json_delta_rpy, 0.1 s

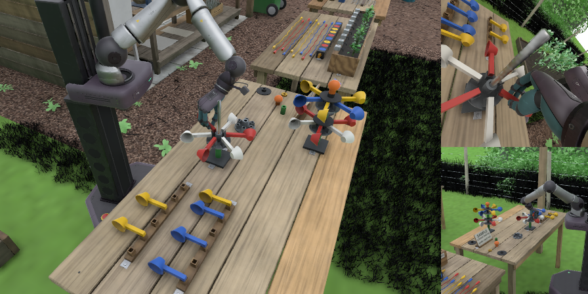R 465 -73 132, -2 -1 -100, -70 -72 2, 7, tips 14 34 124, 23 56 125, 6 56 125, -10 43 56, -22 42 51. Base. Camera 695 -961 827, -15 73 -66, 97 22 2

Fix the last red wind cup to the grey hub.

{"arm": {"position": {"x": -0.5, "y": -0.7, "z": 0.0}, "rotation": {"roll": 0.0, "pitch": 0.0, "yaw": 0.4}, "grip": 0.00}}
